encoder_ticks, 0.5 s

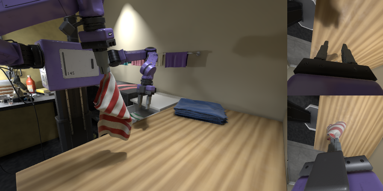R joints 97 32 106 92 -29 -124 -6, 493 -63 1200, -8 23 -97, 91 40 2, 2. L joints 116 69 50 128 -67 -72 -4, 410 216 976, 3 -20 -98, 98 20 -1, 44. Torso joints 829. Base. Camera 900 -298 1230, -67 70 -26, 72 69 1
3157,2411,3259,3097,1717,638,1984,2,3370,2829,2620,3504,1290,1226,2003,44,829,0,0,2048

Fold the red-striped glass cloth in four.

3176,2356,3244,3043,1792,525,1818,1,3327,2881,2644,3472,1334,1324,1819,44,829,0,0,2048
